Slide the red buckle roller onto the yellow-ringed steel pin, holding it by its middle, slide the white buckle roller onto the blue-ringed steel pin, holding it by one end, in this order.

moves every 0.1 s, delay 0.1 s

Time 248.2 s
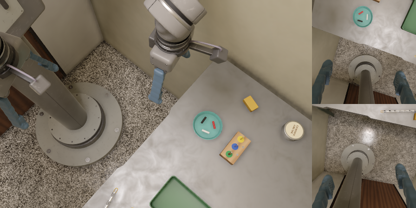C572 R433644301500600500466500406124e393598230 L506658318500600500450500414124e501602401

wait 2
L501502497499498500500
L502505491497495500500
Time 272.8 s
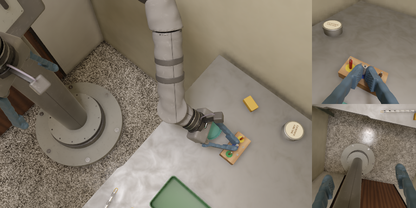C572 R433644301500600500466500406124e393598230 L561726288579553469463501407005e495634367

hold
L500500500500500500500
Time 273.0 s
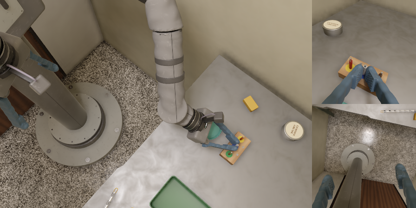C572 R433644301500600500466500406124e393598230 L561726288579554469463501407005e495633367

hold
hold
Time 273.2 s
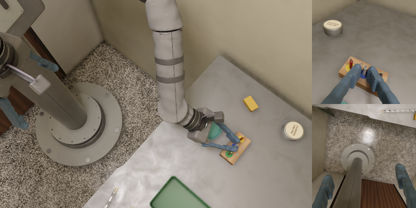C572 R433644301500600500466500406124e393598230 L561726288579554469463501407013e495633367

L499500500
L496498502
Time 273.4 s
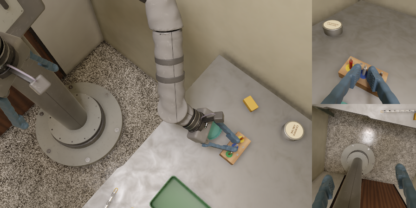C572 R433644301500600500466500406124e393598230 L561726288579554469463501407013e495633367

L491493505e500485499
L484484510501500502500e503474506
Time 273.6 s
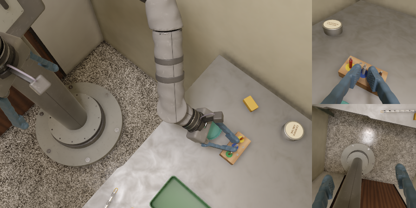C572 R433644301500600500466500406124e393598230 L560726289578554469463501407013e495633367

L478475513502500505540e507468517
L475467515503500508540e508461524
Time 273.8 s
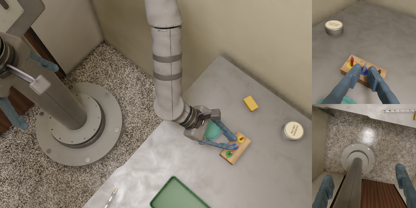C572 R433644301500600500466500406124e393598230 L557723290578555469463501407013e496629368

L476460515504500510540e506455525
L480458511504500510540
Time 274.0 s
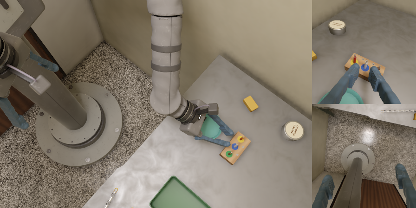C572 R433644301500600500466500406124e393598230 L553718293575559470463501407031e497624371

L485461508504500510540
L490472505503500508540
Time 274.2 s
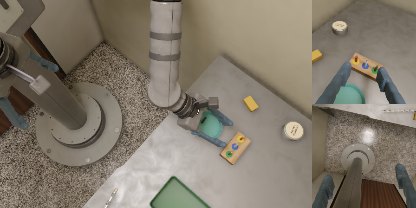C572 R433644301500600500466500406124e393598230 L549710295572563472463501407053e498616375

L495482503502500505540
L498491501501500502540
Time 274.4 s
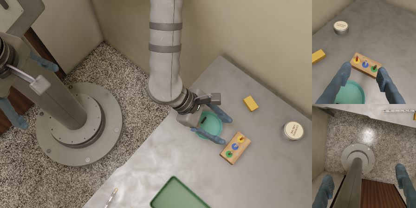C572 R433644301500600500466500406124e393598230 L548706296569567473463500407058e498610378

L500496500501500501540
L500498500500500500531
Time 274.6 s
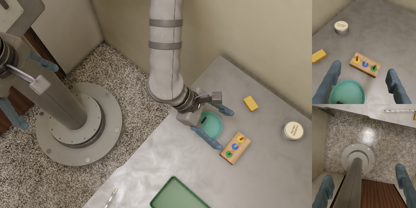C572 R433644301500600500466500406124e393598230 L548704296568568473463501407093e497608379

hold
L500500500
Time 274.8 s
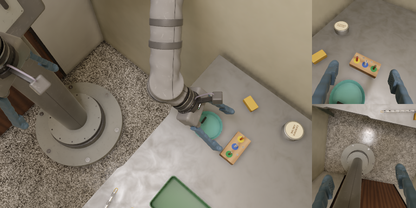C572 R433644301500600500466500406124e393598230 L548704296568568473463501407114e497608379

hold
hold
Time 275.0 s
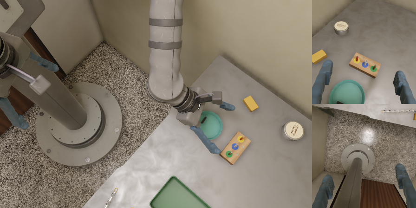C572 R433644301500600500466500406124e393598230 L548704296568568473463501407124e497608379

hold
hold
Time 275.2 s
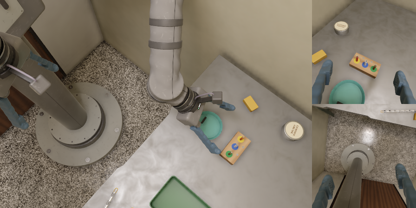C572 R433644301500600500466500406124e393598230 L548704296568568473463501407124e497608379

hold
hold
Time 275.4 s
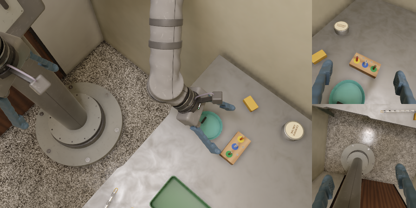C572 R433644301500600500466500406124e393598230 L548704296568568473463501407124e497608379

hold
hold
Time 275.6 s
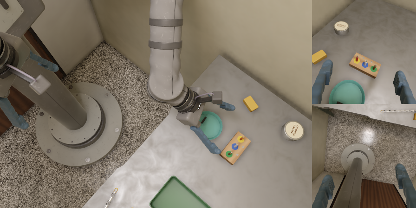C572 R433644301500600500466500406124e393598230 L548704296568568473463501407124e497608379

done
